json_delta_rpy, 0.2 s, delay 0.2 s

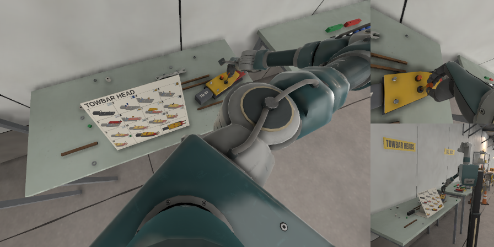R 246 -619 124, 0 -2 -100, 60 -80 1, 8, tips 15 34 124, 23 56 125, 6 56 126, -10 43 56, -22 42 51. Base. Head -49 69. Camera 86 -49 732, 24 -27 -93, -76 -65 0

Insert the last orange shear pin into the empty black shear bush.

{"arm": {"position": {"x": -0.7, "y": -0.5, "z": -12.0}, "grip": 0.00}}
